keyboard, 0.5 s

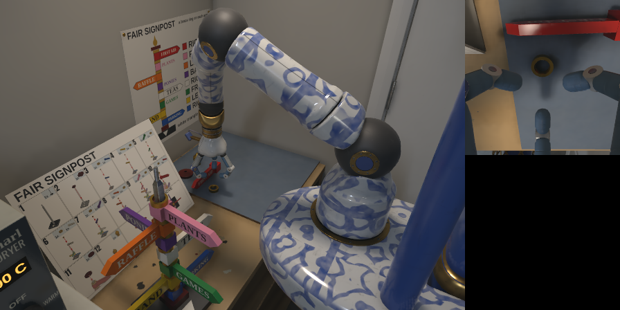R -58 642 878, 0 100 0, 88 0 48, 46, tips 0 -31 132, 27 16 132, -27 16 132. Base. Camera 715, 0 54 84, 100 -1 0

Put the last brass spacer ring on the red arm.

> f60
